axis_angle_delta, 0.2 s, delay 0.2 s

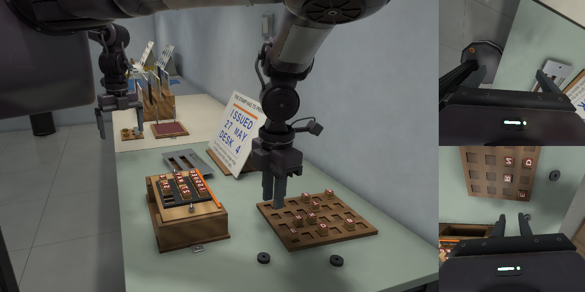R 386 -301 861, 0 0 -100, -28 -96 0, 28. L 330 256 891, 0 0 -100, 99 -13 0, 110. Base. Camera -87 -661 1203, 63 69 -36, 74 -67 -1

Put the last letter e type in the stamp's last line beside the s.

right position: 2.2 -3.9 -3.7; rotation: -0.02 -0.02 -1.00 10.4
left position: 0.0 0.0 0.0
base: 0.0 0.0 0.0
